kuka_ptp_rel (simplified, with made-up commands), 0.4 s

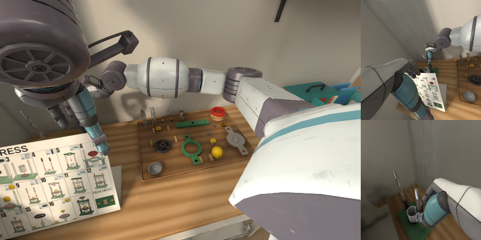R joints 87 58 -63 101 74 -46 52, 801 -203 203, -2 57 -82, 100 0 -2, 6, tips 22 39 153, 24 76 155, 9 56 79. L joints 135 17 -87 128 75 -98 110, 499 -132 385, 0 0 -100, -100 1 0, 119, tips 22 14 152, 30 -130 154, 6 -130 154. Torso joints 453. Base. Head -52 42. Camera 181 -66 638, 46 -59 -66, -79 -62 0

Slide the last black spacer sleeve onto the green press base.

R: PTP_REL {A1 -4.31, A2 -1.12, A3 -2.17, A4 -2.67, A5 -2.47, A6 5.82, A7 -1.39}
R: GRIP(0.0)
